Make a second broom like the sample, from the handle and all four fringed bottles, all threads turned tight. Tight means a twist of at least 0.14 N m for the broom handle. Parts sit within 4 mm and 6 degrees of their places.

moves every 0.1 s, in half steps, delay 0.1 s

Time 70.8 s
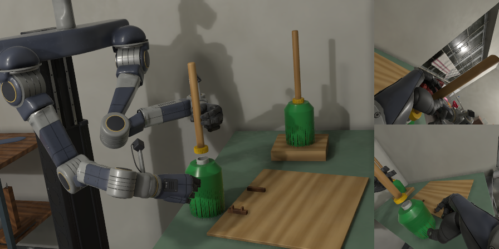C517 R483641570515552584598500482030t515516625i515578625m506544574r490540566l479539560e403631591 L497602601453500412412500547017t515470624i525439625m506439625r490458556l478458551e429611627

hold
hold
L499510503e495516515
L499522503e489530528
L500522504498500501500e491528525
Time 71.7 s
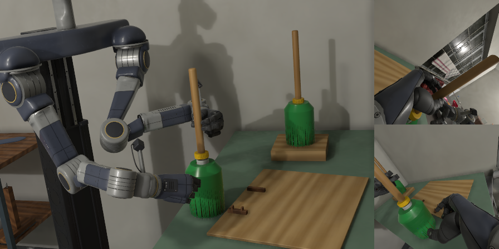C517 R483641570515552584598500482030t515516625i515578625m506544574r490540566l479539560e403631591 L497607602453499412412500547017t515470624i525439625m506439625r490458556l478458551e427617633

hold
hold
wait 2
L499502503e499506509
L499504503e497512514
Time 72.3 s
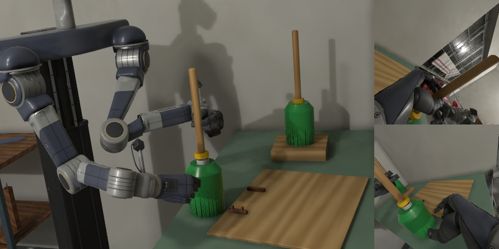C517 R483641570515552584598500482030t515516625i515578625m506544574r490540566l479539560e403631591 L497607602453499412412500547017t515470624i525439625m506439625r490458556l478458551e426618633

L499506503e498514516
L499508503e497512514
L499510503e498510511
L499510503
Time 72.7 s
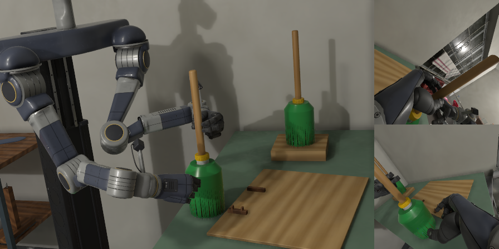C517 R483641570515552584598500482030t515516625i515578625m506544574r490540566l479539560e403631591 L497609602453500412412500547017t515470624i525439625m506439625r490458556l478458551e426620636

L498510501
L498508501
hold
hold
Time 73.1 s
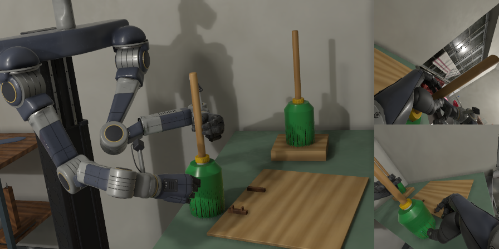C517 R483641570515552584598500482030t515516625i515578625m506544574r490540566l479539560e403631591 L497610602453499412412500547017t516470624i525439625m506439625r490458556l478458551e425620637

R503486518500510500500 Li496516494m500515493r500499500
R507472534500520500500
R509462550498528501500
R513456560498534501500
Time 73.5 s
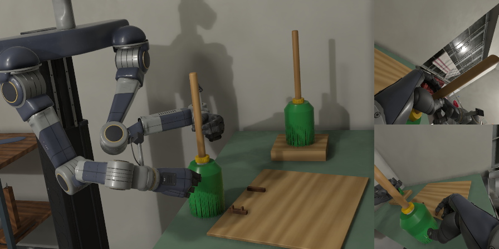C517 R484637575524552582596500472030t515516625i515578625m506544574r490540566l479539560e400633595 L497610602453499412412500547017t516470624i523439625m508439625r490457556l478458551e425621637

R516460563500532500500
R517468560502526499500
R519480553501516497500
R520492546499510498500
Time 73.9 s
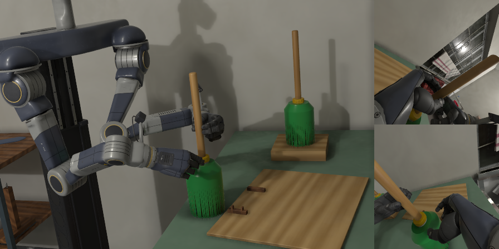C517 R488629588541552575588500452030t515516625i515578625m506544574r490540566l479539560e391638605 L497610602453499412412500547017t516470624i523439625m508439625r490457556l478458551e425621637

R520502541
R520504540500502500500
R519506538
R516508535
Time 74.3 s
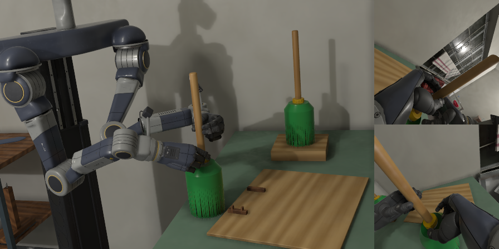C517 R494629597543552573586500449030t515516625i515578625m506544574r490540566l479539560e388639608 L497610602453499412412500547017t516470624i523439625m508439625r490457556l478458551e425621637

R508514520
R502518506
R498512501
R498504501
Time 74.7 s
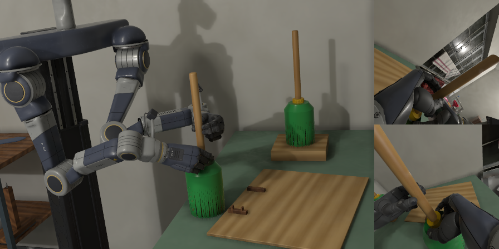C517 R495633599543552573586500449030t515516625i515578625m506544574r490540566l479539560e387639608 L497610602453499412412500547017t516470624i523439625m508439625r490457556l478458551e425621637

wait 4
R499498503
hold
hold
hold
R499502503 Lt502468486i498515494
R499508503
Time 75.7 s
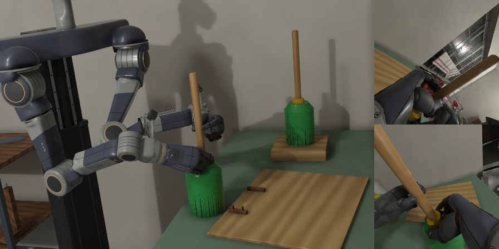C517 R495633600543552573586500449030t515516625i515578625m506544574r490540566l479539560e387639608 L497610602453499412412500547017t516470624i523439625m508439625r490457556l478458551e425621637

R499512503
R498514501
R498516501t498500500i499500500
hold
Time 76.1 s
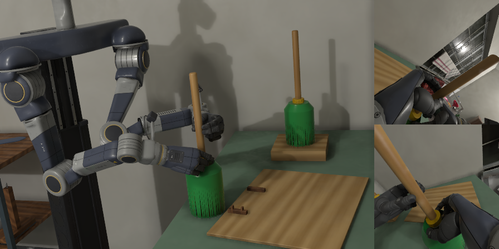C517 R495634600544552573586499449030t518516625i517577625m506544574r490540566l479539560e386639608 L497610602453499412412500547017t516470624i523438625m508438625r490457556l478458551e425620637

Rt496500500i498501500
Rt495500500i497501500
Rt494500500
R499516503t494501499 L502502499500510500500
R499520503t494501499i497501500 L504502499500526500500e547538533
R499524503t493501499 L507502495500542500500e576548546
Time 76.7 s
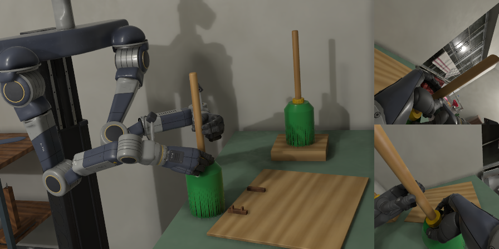C517 R495634600544551573586499449030t518515625i516577626m506544574r490540566l479539560e386639608 L497610602450499413413501550017t516470624i523438625m508438625r490457556l478458551e427621637

R499528503t492501499 L508502493500554500500e600530525
Ri496502500 L508502493500558500500e608506503
R499530503t491502500 L506502493502554499500e595506517
R497532503t490502500 L506500493502546499500e577516543
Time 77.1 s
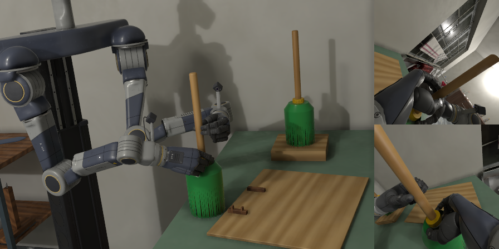C517 R495634600545551573586498449031t518515624i516577626m506544574r490540566l479539560e386639609 L497610601419499441441501581017t516470624i523438625m508438625r490457556l478458551e452628644

R497532503 L504500494500540500500e567518555
Rt489503499i495503499 L502502493501538502500e567514555
Rt488502499 L502502493501538502500e570504552
L502500493500540500500e573494549
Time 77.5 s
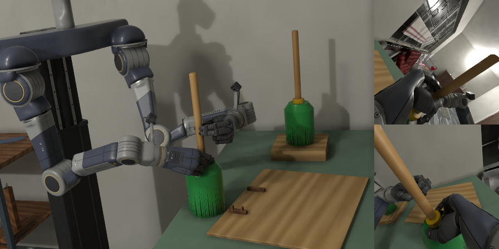C517 R495634600545550574586498449030t518515624i516577625m506544574r490540566l479539560e386639609 L497610601406500466466500594017t516470624i523438625m508438625r490457556l478458551e463630652

Rt487503499i495503500 L501500491500540500500e578484545
Rt486503499 L499502492500538500500e578474540
L499502492500536500500e578464534
Rt486503499i495503500 L499502492500536500500e577456528
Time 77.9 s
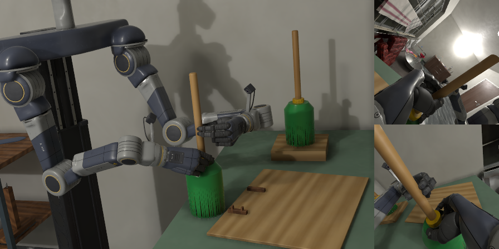C517 R495634600545550574586498449030t518515624i516577625m506544574r490540566l479539560e386639608 L497610600400499495495500600017t516470624i523438625m508438625r490457556l478458551e480627662

Rt485504499 L500502496502524499500e552466518
Ri495503500 Lt501469487i498515495m497516493
Rt484504498
Ri495504500 L500502500
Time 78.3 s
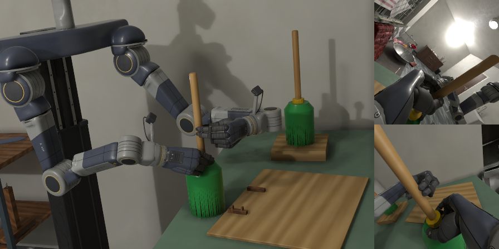C517 R495634600545550574586498449030t517516625i515577625m506544574r490540566l479539560e386639608 L497610600401499512512500599017t516470624i524438625m507438625r490457556l478458551e491620665

L502500499500500500500
Rt484503497i495503499
Rt483503497
hold
Lt501471489i498515495
Rt483504498 L500502500t500485496i499507498m500508497
L500504500500498500500t500501500i500499500m500500501
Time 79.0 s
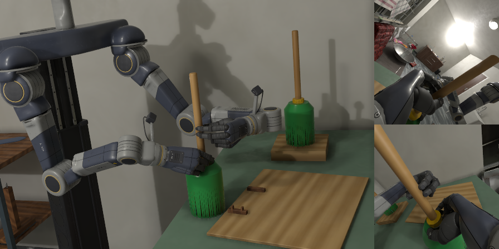C517 R495633600545550574586498449030t516515624i514578625m506544574r490540566l479539560e386639609 L498610600401499512512500599017t515470624i524438625m506438626r490457556l478458551e491620666

Rt482504498 L500504500499496498500t500501500i500498500m500498500e501504513
Ri496503500 L498502501t500502500i500497500m499497500e502504516
R498532501 L499500503500490500500t499503500i500497500m500497499e491514521
Ri496503501 L500500504500476500500t499507500i499493500m500493499r500501502l500501501
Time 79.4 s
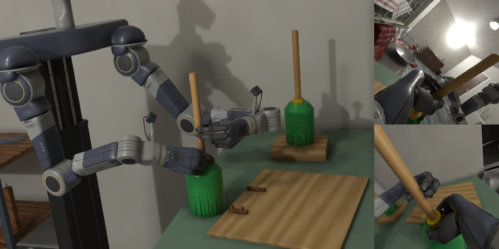C517 R496633600545550574586498449030t516516624i514578625m506544574r490540566l479539560e386639608 L497611600400499508508500600023t516473624i524434626m506434626r490457556l478458551e491622669

Rt481504498 L502500510500456500500i500494500r500503504l501503503
L499500513500436500500t500503500m500496500r500502506l500502505
Ri497504500 L495498515500426500500i500499500r500501503l500501503
L494498513500422500500r500500502l500500502
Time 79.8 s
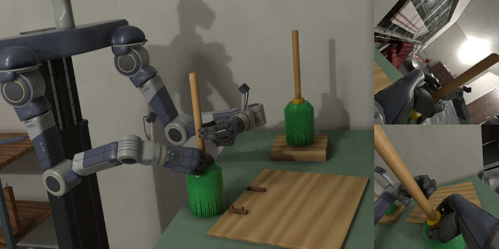C517 R496633600545550574586498449030t516516625i514577626m506544574r490540566l479539560e386639608 L497611601404500472472500596035t515478624i524428626m506428625r490460561l478461555e479632677

Rt482504497 L494486511501422497500r500500502l501500502
R498534501i497504499 L491466510506422493500
L490452508511424489500r500500502
Rt483503497 L490446506513428490500r500500502l500500502
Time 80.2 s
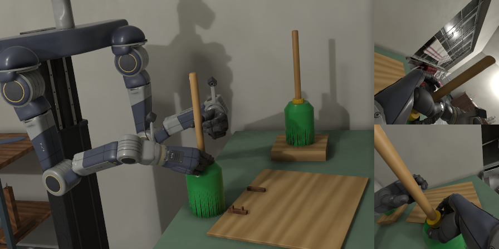C517 R495633600545550574586499449030t516517625i514578625m506544574r490540566l479539560e386639608 L497605602442507419419499558034t515478624i524428626m506428625r490460564l479461558e443641686

Ri498503500 L489448504512436493500r500500502
L490458502510450494500r500500502
Rt483502498 L494466500509460496500
Ri498502500 L497472497510462498500
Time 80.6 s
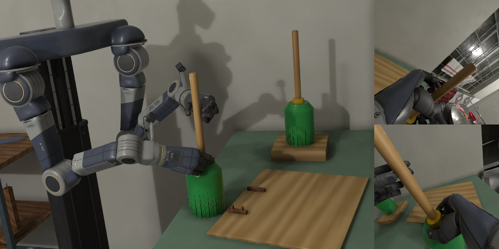C517 R495633600545550574586499449030t516517624i515579625m506544574r490540566l479539560e386639608 L496597602476515404403500525034t515478624i524428626m506428625r490460566l479461559e432640690

R500534500 L497474497510462498500
Rt483501498i498502500 L497472499508464499500
L497472499509464501500
R500534500 L499474498509462501500
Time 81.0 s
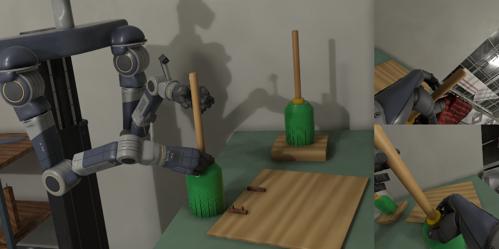C517 R495633600545550574586499449030t516517624i515579625m506544574r490540566l479539560e386639608 L495590602502522402400500498034t515478624i524428626m506428625r490460566l479461559e435640691

Rt483501498 L499472498509460501500
Ri498502500 L500468496511456502500e619484404
Rt483501498 L500462494512448504500e606464360
Ri497501500 L497460493511444506500e563450342
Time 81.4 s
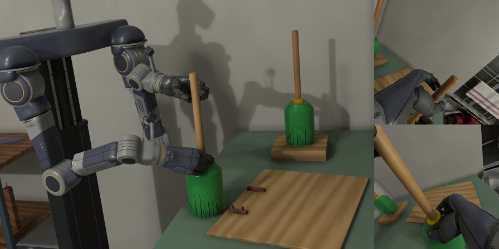C517 R495633600545550574586499449030t516516624i515578625m506544574r490540566l479539560e386639608 L495582602537530412408501462034t515478624i524428626m506428625r490460566l479461559e461637671

R498534501t483501498 L494472491509440505500e508452362
L493486492506436504500e467462393
L494494491503440503500e438474423
L497500493501450502500e430482448
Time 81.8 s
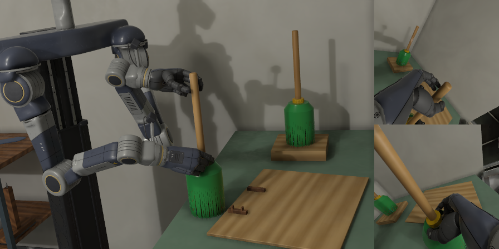C517 R495633600545550574586499449030t516515624i515577625m506544574r490540566l479539560e386639608 L494578602570534437433500425034t515478624i524428626m506428625r490460566l479461559e456629647

L499504496501466502500e447490469
Ri497502500
hold
L504500500502500499500
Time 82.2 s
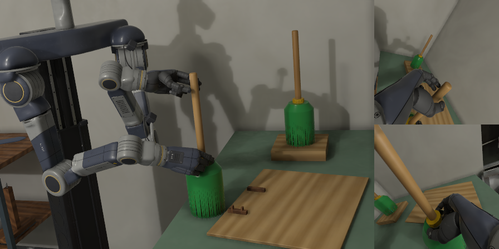C517 R495634600545550574586499449030t517516624i515578625m506544574r490540566l479539560e386639608 L494578602579534449445500416034t515478624i524428626m506428625r490460566l479461559e449628643

hold
Ri497503500
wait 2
Rt484501499 L506504498
hold
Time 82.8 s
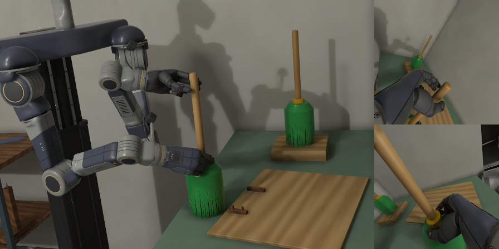C517 R495634600545550574586499449030t517516624i515578625m506544574r490540566l479539560e386639608 L494578601579534449445501416034t515478624i524428626m506428625r490460566l479461559e449628643

hold
hold
Lt500495500i500506500m500505500
Ri496502500 L502502499500502500500e486504503
L502502499500504500500t500495500i500506500m500505500e483504505
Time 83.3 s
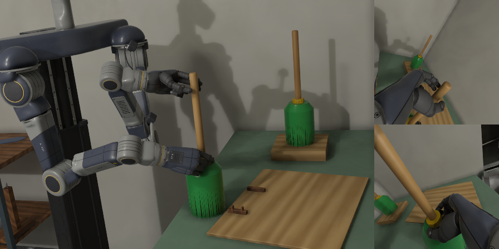C517 R495634600545550574586499449030t517516625i515578625m506544574r490540566l479539560e386639608 L495578601579534449445501416029t515475624i524431626m506431626r490460566l479461559e448628643

L503502501500504500500t500496500i500506500m500505500e485504506
Rt484500498i496503500 L503500501500504500500t500496500i500501500m500505500e487502505
Lt500496500m500501500e488502503
Rt484500497 L502502499500504500500t500499500i500503499m500502499
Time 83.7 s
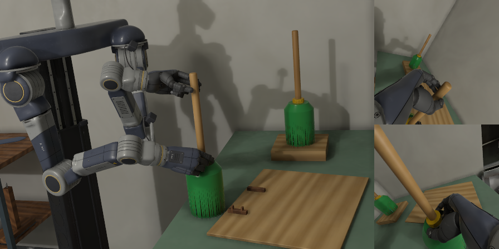C517 R495633600545550574586498449030t517516625i515578626m506544574r490540566l479539560e386639608 L495578601577534447443501418021t515471625i524435626m506435626r490460566l479461559e446629644

L504502499500506500500t501489497i499510498m500508497r500500498l500500499e487504505
L505500502500520500500t502477491i498516495m499514494r500500497l501500497e477512518
Ri496503499 L506502504501538502500t503469487i497518494m499516493
L511502506501558502500r500500497l501499497
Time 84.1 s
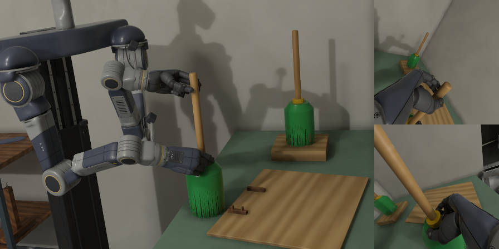C517 R495633600545550574586498449030t517515624i515577626m506544574r490540566l479539560e386639609 L495578601573534441437501422017t515469624i524437626m506437625r490460564l479461558e443630646

L516502507500572500500t503470487i497518493m499516493r500500497
Rt484500499 L513502506498570501500r500500497l500500498
L512502504500562500500r500500497l500500498
L511504502500558500500
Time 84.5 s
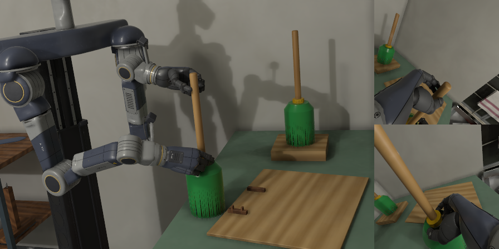C517 R495634600545550574586498449030t517516624i515578625m506544574r490540566l479539560e386640609 L495578602537535414408500460016t515469624i524438625m505437625r490460561l479460555e445636657

R498536501 L511504500500554500500r500499497l500499498
Ri497502500 L510502498501552502500
L512502497501554502500
L513504495501558502500i497517494r499499499l500499499
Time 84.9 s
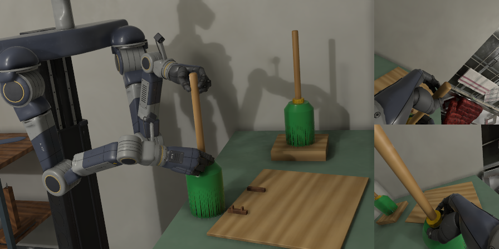C517 R495634600545550574586498449030t517516624i515578625m506544574r490540566l479539560e386639608 L496578602495535406400500505016t515469624i524438625m505437625r491459557l479459552e453636660

Rt484499499 L513502495500562500500
L512502493500566500500
L513504490501576502500r500499499
L513502489501582502500e590460493
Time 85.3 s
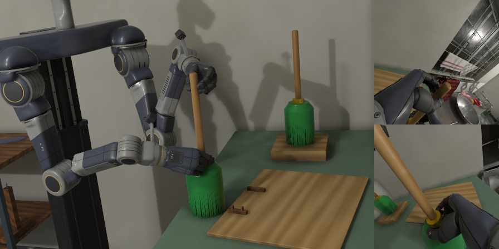C517 R495634600545550574586498449030t517516625i515578625m506544574r490540566l479539560e386639608 L497578601453535419414500551016t515469624i523438625m505438625r490458557l478459552e467630654

Rt484498498 L512502487500584500500e597460518
L510502487500584500500e596454525
Ri496502501 L507502484501584502500e592444522
L504502483501580502500e586436518
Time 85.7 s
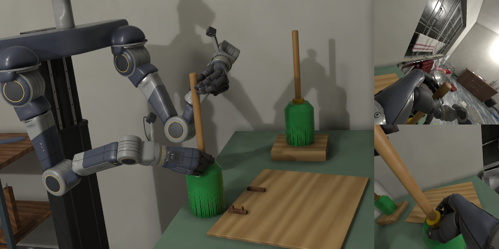C517 R496634600545550574586498449030t517516624i515578625m506544574r490540566l479539560e386639608 L497579601417535457454501589016t515469624i523438625m505438625r490458556l478458551e483623657

L503502486501570502500e576432513
L501500487500562500500e572426519
Ri496504500 L499500487502554499500e570418526
R497534503i496504499 L500502489502544499500e561414525
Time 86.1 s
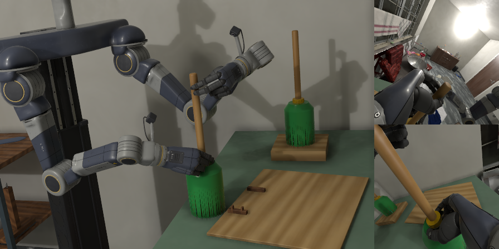C517 R496633600546550574586498448030t517515624i515576626m506544574r490540566l479539560e386639609 L497579600407535512513500599016t515470624i523438625m505438625r490458556l478458551e504604662

Ri496505499 L501502491501534502500e549416520
Rt484500498 L502502495501518502500e528448511
hold
Rt484500499
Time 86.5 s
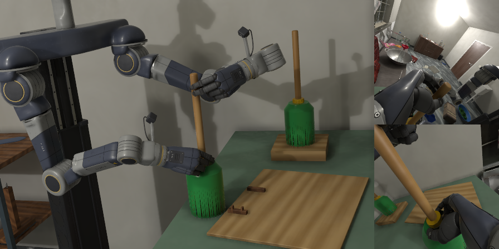C517 R496633600545550574586498449030t517515624i515577625m506544574r490540566l479539560e386640608 L497579600411534531534500594016t515470624i523438625m505438625r490458556l478458551e511592665

hold
Lt502477492i499512496m500510496
Lt500493498i500503499m500503499
L502502499500498500500t500501500i500499500m500499500e504496511
Ri497504500 L502500499500496500500t500502500i499498500m500498500e506494515
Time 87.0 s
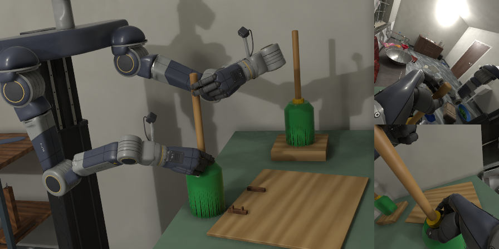C517 R496633600545550574586498449030t517516625i515578625m506544574r490540566l479539560e386640608 L497579600411534531533500594017t515470624i523438626m505438625r490458556l478458551e511592665

L503500501500494500500t500502500i499497500m500497500e505498517
Rt485500498 L501500502500482500500t500504500i500496500m500496500r500500501
Ri496505500 L502502506502464499500t500504500i500495500r500501504l500501504
L503502512502442499500t500502500i501497500m501497500l500501503
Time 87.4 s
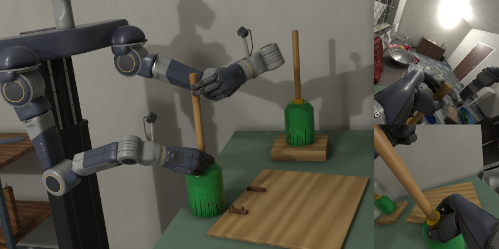C517 R496634600545550574586498449030t517515625i515577625m506544574r490540566l479539560e386639608 L498579600409534525526500597025t515474625i523434626m505434625r490458556l478458551e512593670

L500500515500424500500r500502506l501503504
L498498516498416501500r500501505l501502503
L495498515500414500500t500499500r500501505l501501503
L492500514500414500500r500500502
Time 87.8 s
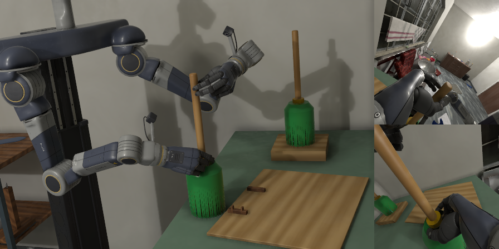C517 R496634600545550574586498449030t517515624i515577625m506544574r490540566l479539560e386639608 L498579601409535476474499597030t515476625i524431626m506431625r490460563l479461556e505609691

L489500511499416498500r500500502l500500502
Ri496506500 L488498507499422498500r500500501
L487498505500428500500
L489500504500432500500
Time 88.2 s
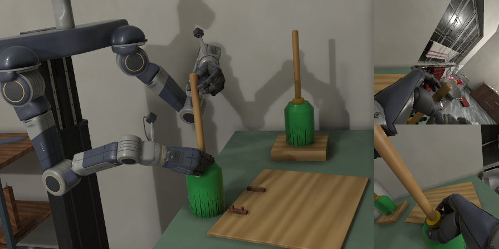C517 R496634600545550574586498449030t517516624i515578625m506544574r490540566l479539560e386639608 L497579601446535423418500557029t515475625i524431626m506431625r490460566l479461559e488624703

L492502501500436500500
L491502499500440500500
L493502498502440499500
Ri496505499 L493502498502438499500
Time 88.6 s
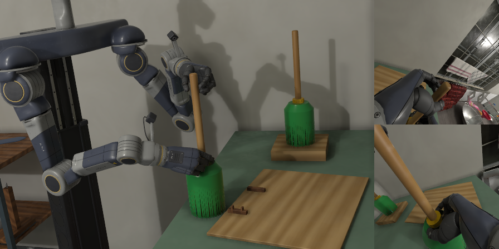C517 R495634600545550574586498449030t517516624i515578626m506544574r490540566l479539560e386639608 L496579602482535408402500519029t515475625i524431626m506431625r490460566l479461559e486627697

L492502497500440500500e547464389
L494500496500450500500
Ri496505500 L495498493500458500500e511474403
Rt484499499 L495500493500462500500e453514402
